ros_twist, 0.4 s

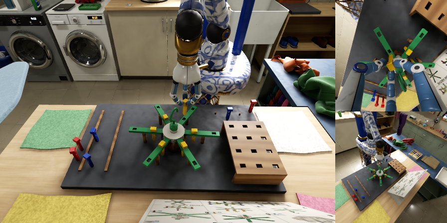R 452 -167 182, 2 1 -100, 100 -3 2, 19, tips 0 -20 146, 12 7 146, -16 9 146. Base. Camera 965 -214 614, -73 -2 -69, -2 100 -1

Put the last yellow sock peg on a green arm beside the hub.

twist: {linear: {x: -0.008, y: -0.001, z: -0.051}, angular: {x: 0.00, y: 0.00, z: 0.02}}
gripper: {position: 0.004}
thumb: {thumb_x: 0.000, thumb_y: -0.004, thumb_z: 0.000}
index: {index_x: 0.005, index_y: 0.003, index_z: 0.002}
middle: {middle_x: -0.007, middle_y: 0.002, middle_z: 0.002}
cmd_vel: {linear: {x: 0.000, y: 0.000}, angular: {z: 0.000}}
